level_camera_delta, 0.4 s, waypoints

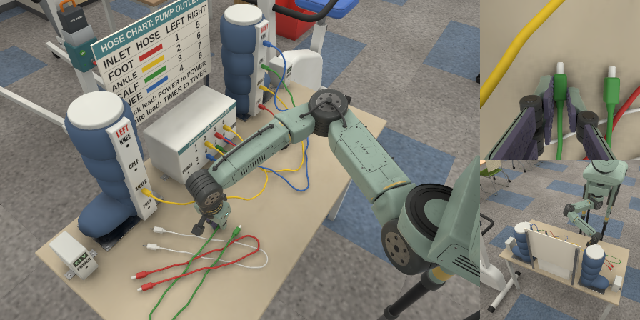R -48 890 519, 11 98 19, 86 0 -51, 13. Base. Camera 913, 1 76 65, 100 -2 0

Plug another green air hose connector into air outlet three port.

R486490474500500500493 B500500500
